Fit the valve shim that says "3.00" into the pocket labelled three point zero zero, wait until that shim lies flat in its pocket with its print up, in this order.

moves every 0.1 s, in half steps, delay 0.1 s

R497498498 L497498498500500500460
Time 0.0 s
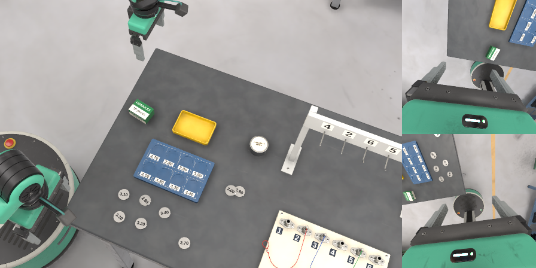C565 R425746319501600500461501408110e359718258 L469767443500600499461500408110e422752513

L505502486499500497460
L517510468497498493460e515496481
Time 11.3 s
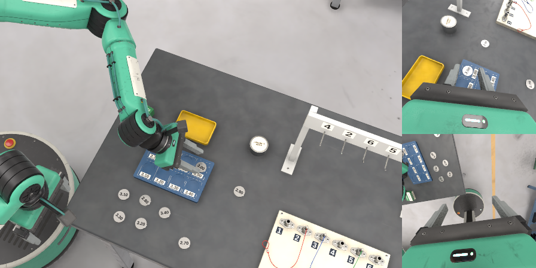C565 R425746319500600500461501408110e359718259 L501805373569572489485499401046e437772467

L465458505
L478476504
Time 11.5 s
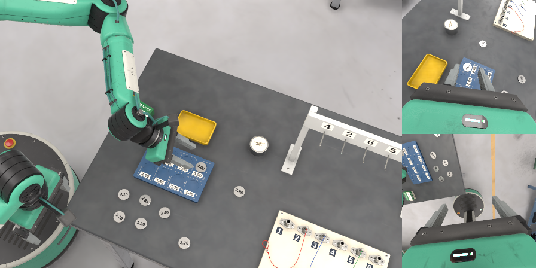C565 R425746319500600500461501408110e359718259 L496798374569572489485499401046e437770469

L489488502
hold
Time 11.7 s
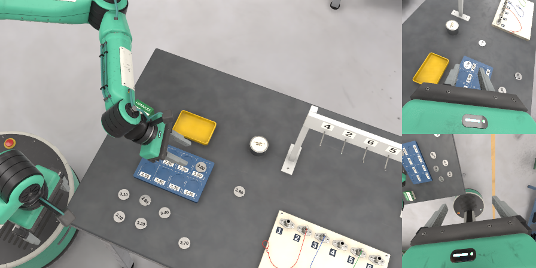C565 R425746319500600500461501408110e359718259 L494795374569572489485500401046e437769470

hold
hold
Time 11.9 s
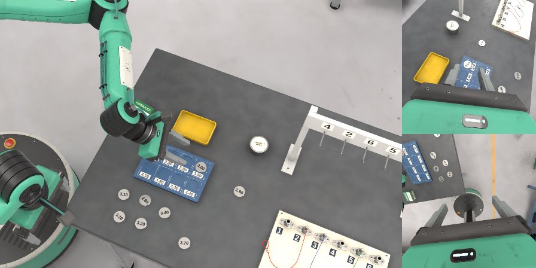C565 R425746319500600500461501408110e359718259 L493795374569572489485500401046e437768470

hold
hold
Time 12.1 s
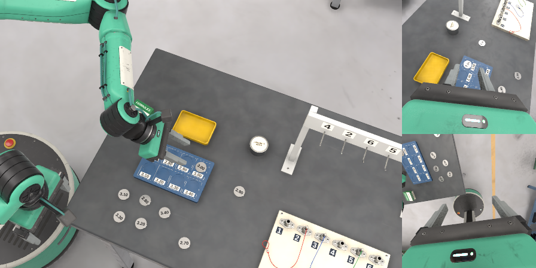C565 R425746319500600500461501408110e359718259 L493795374569572489485500401046e437768470

hold
hold
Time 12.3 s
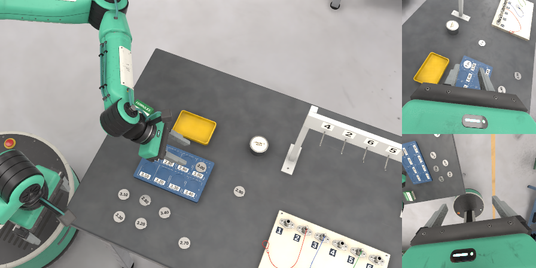C565 R425746319500600500461501408110e359718259 L493795374569572489485500401046e437768470

hold
hold
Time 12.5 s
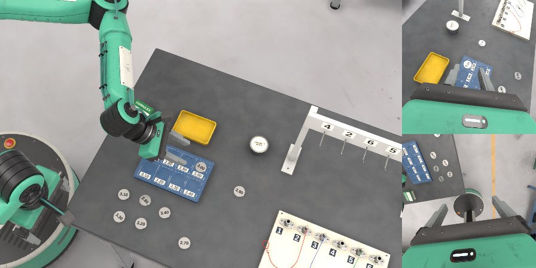C565 R425746319500600500461501408110e359718259 L493795374569572489485500401046e437768470

hold
hold
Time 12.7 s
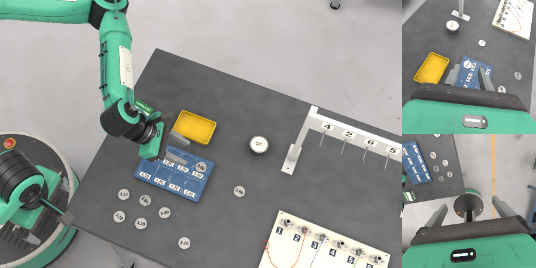C565 R425746319500600500461501408110e359718259 L493795374569572489485500401046e437768470

hold
hold
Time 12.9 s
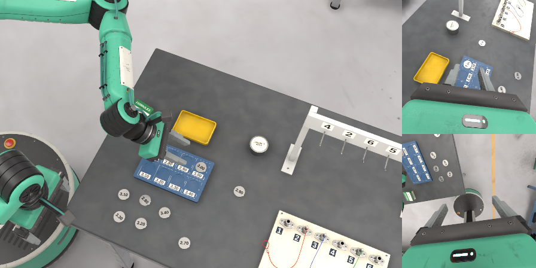C565 R425746319500600500461501408110e359718259 L493795374569572489485500401046e437768470

hold
hold
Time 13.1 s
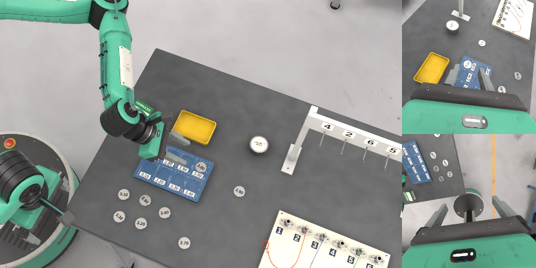C565 R425746319500600500461501408110e359718259 L493795374569572489485500401046e437768470

done
